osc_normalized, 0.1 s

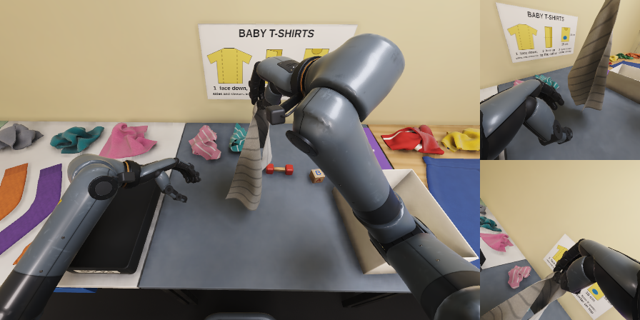R 506 -42 412, 39 17 -91, 82 38 42, 0, tips 16 44 121, 24 57 124, 6 57 123, -13 53 121. L 443 141 187, -19 -60 -78, -94 33 -2, 48, tips 17 -15 124, 26 -79 125, 6 -79 125, -16 -80 121. Base. Head 0 49. Camera 128 0 659, 66 0 -75, 0 -100 0

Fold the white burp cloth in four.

[0.000, 0.000, 0.000, 0.000, 0.000, 0.000, 1.00, 0.000, 0.000, 0.000, 0.000, 0.000, 0.000, 0.000, 0.000, 0.000, 0.000, 0.000, 0.000, -0.003, -0.012, -0.004, -0.074, 0.027, 0.045, -0.03, -0.001, 0.008, 0.000, 0.000, 0.000, 0.000, 0.000, 0.000, 0.000, 0.000, 0.000, 0.000, 0.000, 0.000, 0.000, 0.000, 0.000]
